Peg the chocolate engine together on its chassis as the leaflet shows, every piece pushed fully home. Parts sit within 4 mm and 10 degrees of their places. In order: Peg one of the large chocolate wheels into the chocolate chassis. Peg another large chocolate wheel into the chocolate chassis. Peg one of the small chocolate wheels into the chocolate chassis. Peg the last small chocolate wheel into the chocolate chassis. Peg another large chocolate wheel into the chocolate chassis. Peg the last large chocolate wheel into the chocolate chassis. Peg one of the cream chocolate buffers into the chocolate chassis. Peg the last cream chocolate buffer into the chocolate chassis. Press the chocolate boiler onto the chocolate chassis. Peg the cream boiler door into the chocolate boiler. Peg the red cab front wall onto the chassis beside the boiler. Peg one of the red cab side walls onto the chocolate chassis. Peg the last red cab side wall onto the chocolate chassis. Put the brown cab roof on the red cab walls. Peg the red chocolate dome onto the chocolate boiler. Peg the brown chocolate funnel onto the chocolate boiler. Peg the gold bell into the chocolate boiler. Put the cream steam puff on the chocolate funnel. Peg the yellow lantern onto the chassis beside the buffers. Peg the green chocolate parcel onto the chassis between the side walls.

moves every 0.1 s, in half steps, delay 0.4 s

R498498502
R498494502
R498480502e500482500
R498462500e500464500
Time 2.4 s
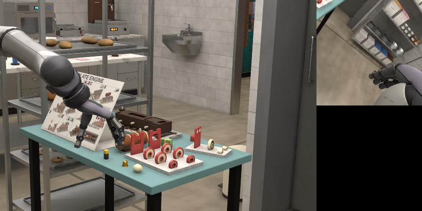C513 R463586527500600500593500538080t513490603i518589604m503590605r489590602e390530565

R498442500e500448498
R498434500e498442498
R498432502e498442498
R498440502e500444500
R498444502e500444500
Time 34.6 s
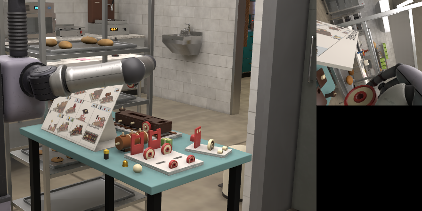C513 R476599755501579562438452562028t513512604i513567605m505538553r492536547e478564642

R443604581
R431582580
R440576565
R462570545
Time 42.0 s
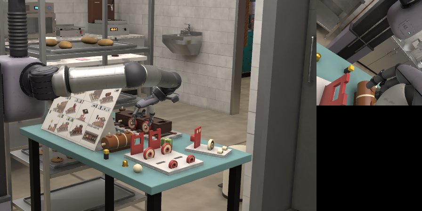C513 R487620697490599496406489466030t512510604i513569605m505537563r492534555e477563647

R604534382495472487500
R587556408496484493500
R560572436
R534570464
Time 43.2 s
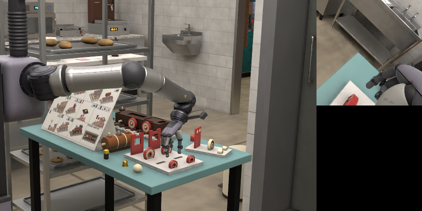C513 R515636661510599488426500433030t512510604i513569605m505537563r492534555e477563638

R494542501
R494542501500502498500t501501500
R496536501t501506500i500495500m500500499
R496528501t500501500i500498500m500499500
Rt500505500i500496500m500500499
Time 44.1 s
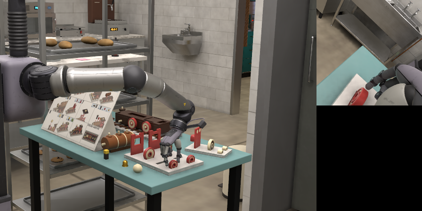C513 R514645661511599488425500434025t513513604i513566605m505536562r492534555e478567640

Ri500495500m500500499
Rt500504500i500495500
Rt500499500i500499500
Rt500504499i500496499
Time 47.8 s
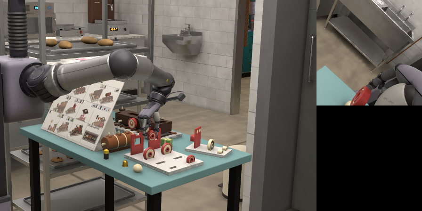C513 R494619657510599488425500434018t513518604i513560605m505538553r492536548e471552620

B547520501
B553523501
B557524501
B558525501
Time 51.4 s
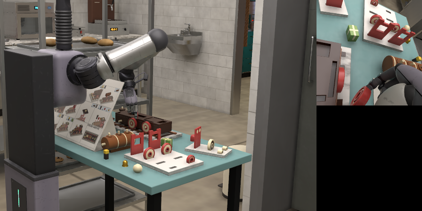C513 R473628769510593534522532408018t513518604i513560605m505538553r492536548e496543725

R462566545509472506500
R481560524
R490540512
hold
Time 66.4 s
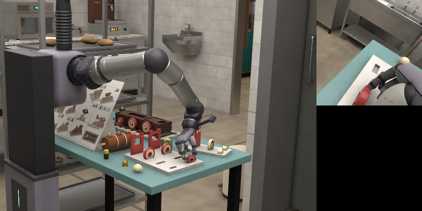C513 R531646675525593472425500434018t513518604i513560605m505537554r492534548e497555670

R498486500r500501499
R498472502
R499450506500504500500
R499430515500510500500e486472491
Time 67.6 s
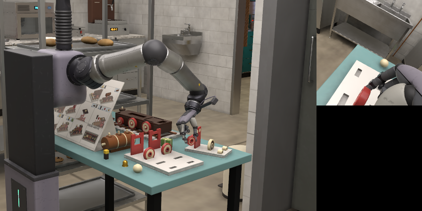C513 R531627688520592468415500448018t513518604i513560605m505538553r492536547e497547678

R451502680502562500500
R440500674500564500500
R429500668500566500500
R421500661500566500500
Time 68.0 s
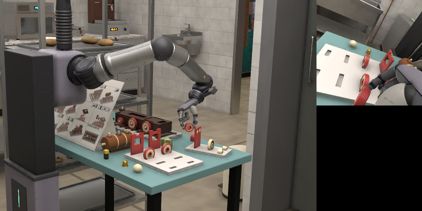C513 R529625720508592462402500479018t513518604i513560605m505538553r492536547e503549700

R414500659502566500500
R412498657502564500500
R410498657500562500500
R412498657500560500500
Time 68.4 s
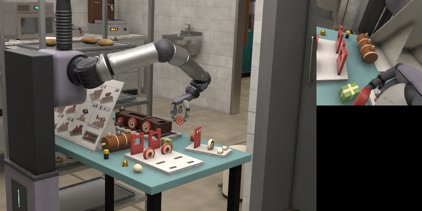C513 R520625744496592461400500510018t513518604i513560605m505538553r492536547e503552714

R412500657500556502500
R412500655502552500500
R410502656502546500500
R410504656502538500500
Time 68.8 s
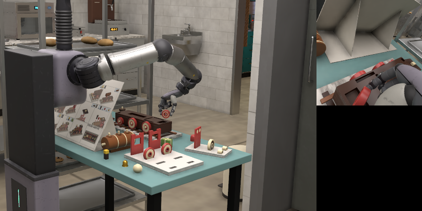C513 R507625769484592465409501543018t513518604i513560605m505538553r492536547e500552724

R413520651502526500500
R420538637502516500500
R440564596
R461582549
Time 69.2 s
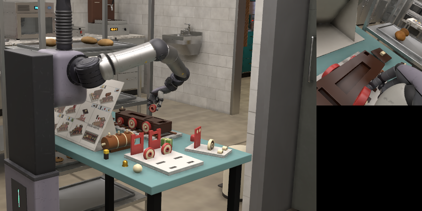C513 R493625794475592470424500565018t513518604i513560605m505538553r492536547e495554736

R480580514
R489566498
R493542495
hold
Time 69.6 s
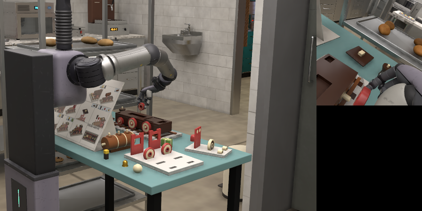C513 R481631815472592472430500572018t513518604i513560605m505538553r492536547e488564749

hold
hold
hold
hold
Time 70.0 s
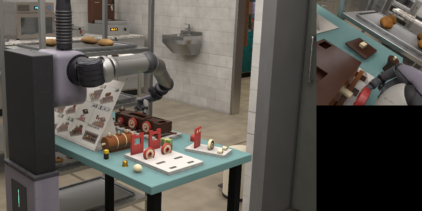C513 R479642815472592473431500572018t513518604i513560605m505538553r492536547e488569750

hold
hold
hold
hold
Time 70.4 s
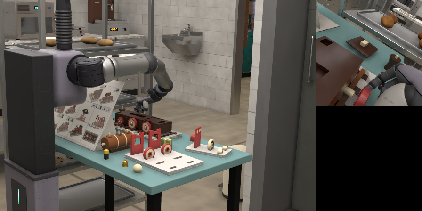C513 R479642815472592473431500572018t513518604i513560605m505538553r492536547e488569750

hold
hold
hold
hold
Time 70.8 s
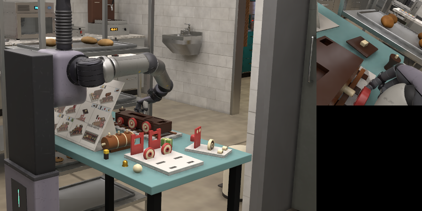C513 R479642815472592473431500572018t513518604i513560605m505538553r492536547e488569750

hold
hold
hold
hold
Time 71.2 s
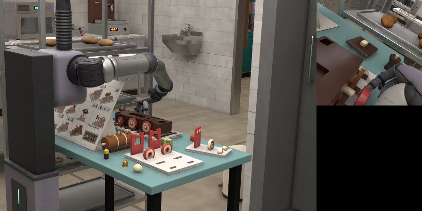C513 R479642815472592473431500572018t513518604i513560605m505538553r492536547e488569750

hold
hold
R497498496500498500500
R497496495500496500500
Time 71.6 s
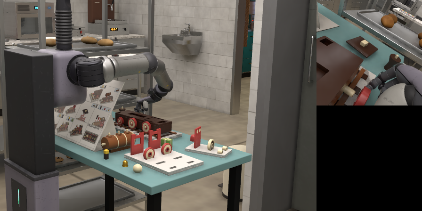C513 R479642815472592473431500572018t513518604i513560605m505538553r492536547e488569750

R496496493
R495498495
R495498495
R493498495t500511498r500501500
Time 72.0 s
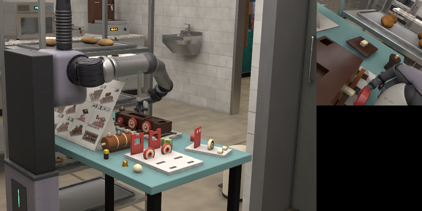C513 R479642815472592473430500572018t513518604i513560605m505538553r492536547e488569750

R490498492
R490498490
hold
R495498495
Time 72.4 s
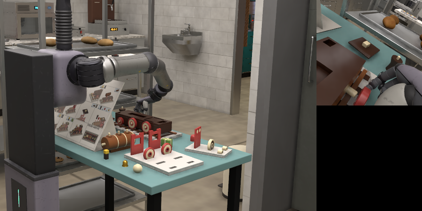C513 R478642814472592473429500571018t513518604i513560605m505538553r492536547e488568750

hold
hold
hold
hold
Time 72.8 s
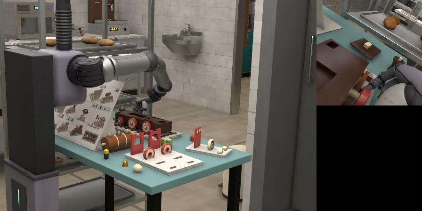C513 R477642813472592473429500571018t512518604i513560605m505538553r492536547e489567749

hold
hold
hold
R493498495
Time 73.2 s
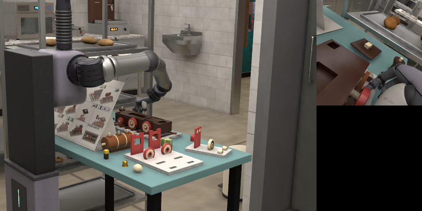C513 R477642813472592473429500571018t512518604i513560605m505538553r492536547e489566748

R488498492
R485498487
R483498485
R487498488
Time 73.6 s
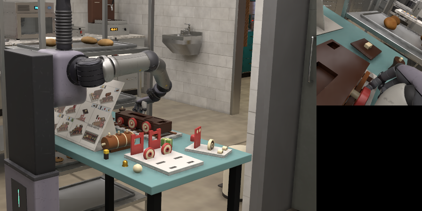C513 R477642813472592473429500571018t512518604i513560605m505538553r492536547e489566748

Rt501508498i501491498
Rt500503500i500497500
Rt500499500i500501500
R498498498t500498500i500502500
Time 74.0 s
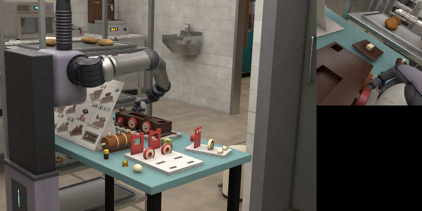C513 R475642811472592473429500571018t512518604i513560605m505538553r492536547e490564747

R498498500t500497500i500503500
Rt500496500i500504500
Rt501495500i501505500m500499504r500499504
Rm500500505r500497505
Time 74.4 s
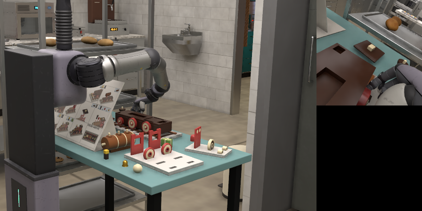C513 R475642810472592473430500571021t512516604i512562605m505538553r492536547e490564747

R500500500m500500505r500498506
Ri500501500m500500505r500499504
Rm500499504r500500503
Rm500499503r500500502
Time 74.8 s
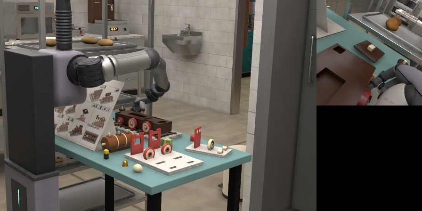C513 R475642811472592473429500571027t512512604i513566605m505537555r492536549e490564747

Rm500500502
hold
hold
hold
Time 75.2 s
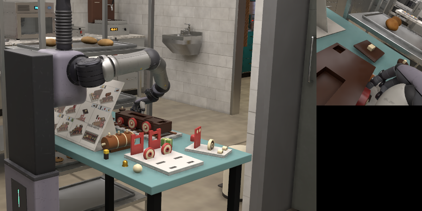C513 R475642811472592473429500571029t513510604i513568605m505537561r492534554e490564747

hold
hold
hold
hold
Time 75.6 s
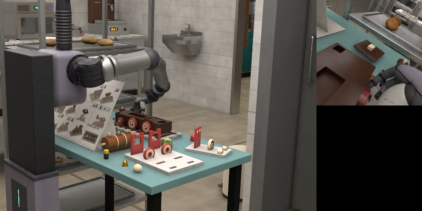C513 R475642811472592473429500571029t513510604i513568605m505537562r492534555e490564747

hold
hold
hold
hold
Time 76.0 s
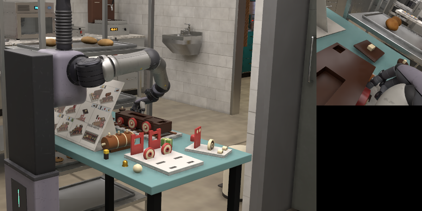C513 R475642811472592473429500571029t513510604i513568605m505537562r492534555e490564747

hold
hold
hold
hold
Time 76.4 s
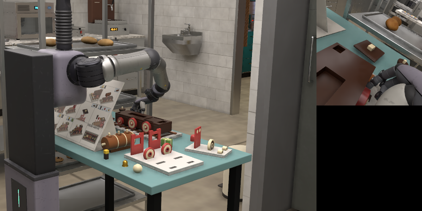C513 R475642811472592473429500571029t513510604i513568605m505537562r492534555e490564747

hold
hold
hold
hold
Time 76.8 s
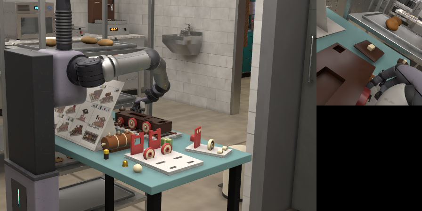C513 R475642811472592473429500571029t513510604i513568605m505537562r492534555e490564747

hold
hold
hold
hold
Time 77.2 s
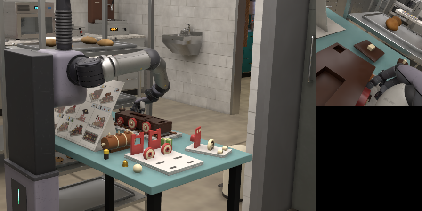C513 R475642811472592473429500571029t513510604i513568605m505537562r492534555e490564747

hold
hold
hold
hold
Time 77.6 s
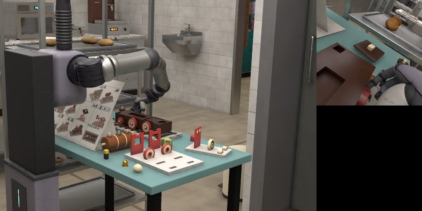C513 R475642811472592473429500571029t513510604i513568605m505537562r492534555e490564747

hold
hold
hold
hold
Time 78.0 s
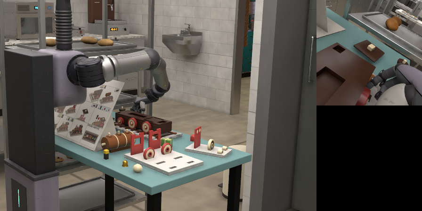C513 R475642811472592473429500571029t513510604i513568605m505537562r492534555e490564747

hold
hold
hold
hold
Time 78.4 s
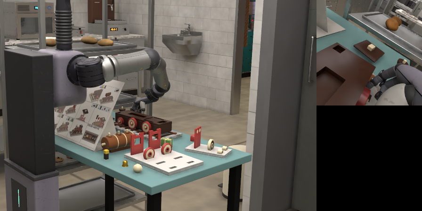C513 R475642811472592473429500571029t513510604i513568605m505537562r492534555e490564747

hold
hold
hold
R500476502
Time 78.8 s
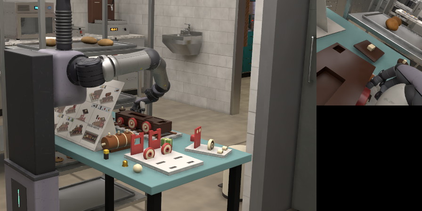C513 R475642811472592473429500571029t513510604i513568605m505537562r492534555e490564747

R505452503500498500500t500496500i500504500
R513420495500490498500t500492500i500508500
R523406475502480498500t500493500
R545420433502470498500
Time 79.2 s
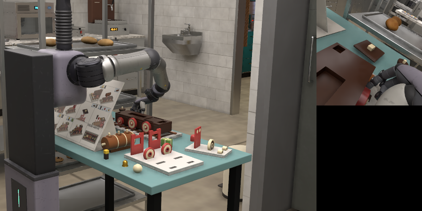C513 R475642811472592473429500571029t513510604i513568605m505537562r492534555e490564747

R563448391502460498500
R580474361504450497500
R585488346504442499500
R586496341504436499500
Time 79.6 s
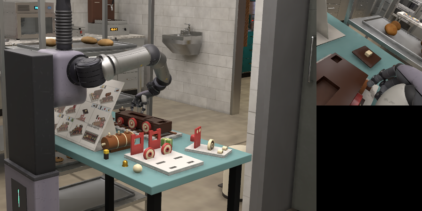C513 R478630809475593472425500566039t512504604i513575605m505537562r492534555e491556744

R585498339504432499500
R585498339504428499500
R585498339504426499500e523490422
R583498340504424499500
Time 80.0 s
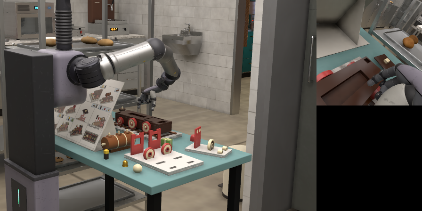C513 R491626788484594468410500544040t512503604i513576605m505537562r492534555e497551731

R581498336504426499500
R567498331504426501500
R548498325504428501500
R518498321504432501500
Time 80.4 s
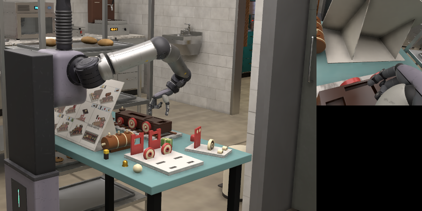C513 R505626762498595468400500507040t512503604i513576605m505537562r492534555e501549719

R487498321502436502500
R454500326502442502500e464486334
R427500335503450504500
R408504350503462504500e435506336
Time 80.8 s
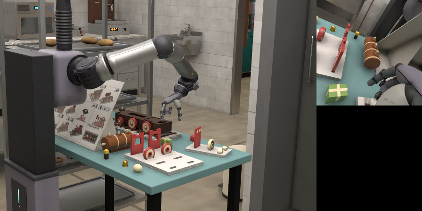C513 R516626735510596473405500467040t512503604i513576605m505537562r492534555e501545701

R399508366500472502500e425470385
R402516383500482502500e426420460
R414522399e437394519
R436528425e461414547
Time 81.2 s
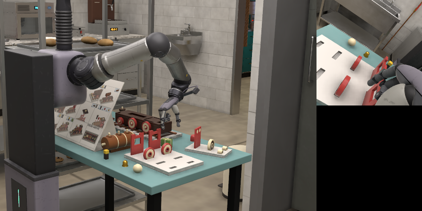C513 R510625707516596479420500441040t512503604i513576605m505537562r492534555e494543674

R459532451e489450553
R481528475e504478540
hold
hold
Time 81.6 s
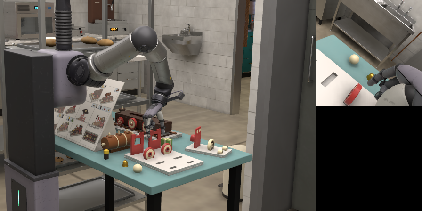C513 R496628689518597481426500432040t512503604i513576605m505537562r492534555e484531671

hold
hold
hold
hold
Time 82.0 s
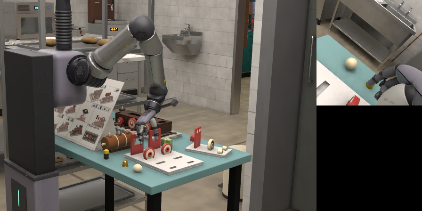C513 R492632684517597481426500433040t512503604i513576605m505537562r492534555e484528676

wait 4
R499518504500502500500e516508517
R499536506e530516535
R499550506500502500500e538528537
R501552504t500502500i500499500
R500544502t500506500i500495500m500500499
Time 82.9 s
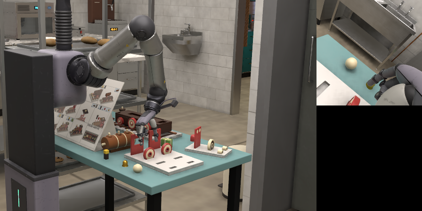C513 R492633684517597481426500433040t512503604i513576605m505537562r492534555e485528677

R498532500t500501500i500499500m500499500
R496518501m500499500
R498508502i500501500m500500501
hold
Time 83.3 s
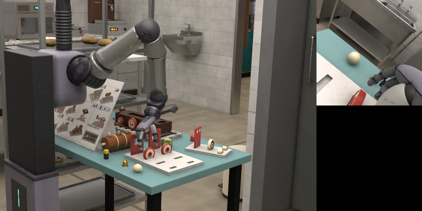C513 R492640685517597480425500434039t512504604i513575605m505537562r492534555e491533682

Rt500504500i500496500
R498500500t500505500i500495500
Rt500505500i500495500
Rt500504500i500495500
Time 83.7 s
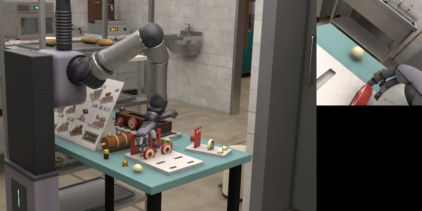C513 R492643685517597481425500434038t512505604i513574605m505536563r492534555e492535683

Rt500504500i500495500
Rt501500500i500499500
Rt500504500i500496500m500500499
Rt501509499i501491499m500500497r500500498
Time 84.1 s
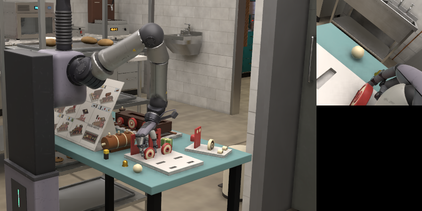C513 R492644685517597481425500434030t512509604i513568605m505537563r492534555e492535683

Rt500512499i501489499
Rm500500497r500500497
Rt500513498i501488498m500500497
Rr500500498
